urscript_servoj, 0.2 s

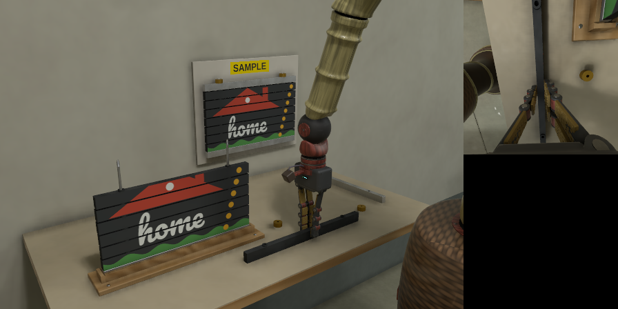R joints 13 16 40 105 0 19 96, 468 -100 28, 0 0 -100, 94 -33 0, 14. Torso joints 209. Base. Camera 20 820 538, 59 -76 -29, -80 -61 -2
servoj([0.2266, 0.2872, 0.6913, 1.8344, -0.0007, 0.3252, 1.6826])
rq_move(227)
set_torso([0.209])
set_base([0.000, 0.000, 0.0000])

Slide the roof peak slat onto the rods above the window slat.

servoj([0.2255, 0.2576, 0.6795, 1.8517, -0.0008, 0.3483, 1.6840])
rq_move(255)
